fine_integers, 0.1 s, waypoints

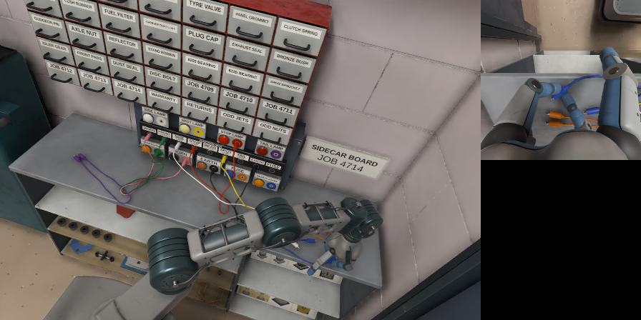R 511 -509 728, 0 0 -100, 67 74 0, 7, tips 0 -13 157, 98 0 155, 0 14 157, -109 0 150. Base. Camera -95 -232 1644, 70 12 -70, 30 -94 14
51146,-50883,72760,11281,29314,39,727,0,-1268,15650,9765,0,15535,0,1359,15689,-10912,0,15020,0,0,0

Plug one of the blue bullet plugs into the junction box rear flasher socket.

50846,-50924,71819,11321,29288,6,0,0,-209,15104,9835,0,15525,0,-408,14723,-10850,0,15101,11,0,2
